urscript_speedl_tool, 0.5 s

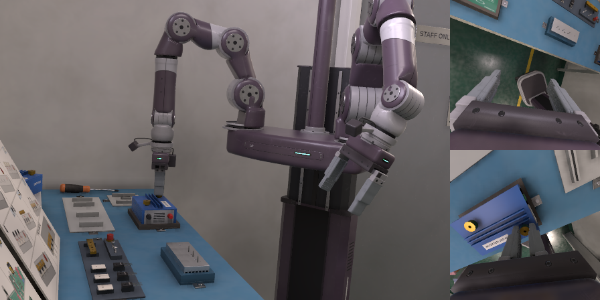R -179 351 1540, 0 100 0, -7 0 100, 19. L 251 215 1007, -43 90 5, -41 -25 88, 94. Base. Camera 431, 1 14 99, 100 -7 0

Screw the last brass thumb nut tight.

speedl(in_tool([0.001, 0.001, 0.000, 0.02, 0.00, 0.01]), a=5) # right
rq_move(163) # right
speedl(in_tool([0.000, 0.000, 0.000, 0.00, 0.00, 0.00]), a=5) # left
rq_move(0) # left
set_base([0.000, 0.000, 0.000])
